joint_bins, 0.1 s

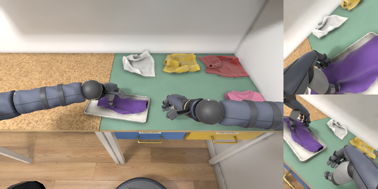R joints 75 50 -102 130 -153 55 -96, 438 -75 887, 1 22 -97, 94 33 9, 17, tips 15 31 125, 21 63 126, 4 63 125, -13 63 122, -27 65 110. L joints 61 51 -86 112 31 -61 69, 525 182 832, 0 -2 -100, -100 9 0, 52, tips 17 -12 124, 21 -79 125, 4 -79 126, -12 -77 121, -28 -73 109. Torso joints 697. Base. Head 5 52. Camera 125 7 1401, 61 5 -79, 9 -100 0

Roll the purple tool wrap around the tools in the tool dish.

128 128 128 128 128 128 128 42 128 128 128 128 128 128 128 128 128 128 128 128 128 128 128 129 129 128 129 129 128 127 100 128 128 128 128 128 128 128 128 128 128 128 128 128 128 128 128 128 128 128 128 128
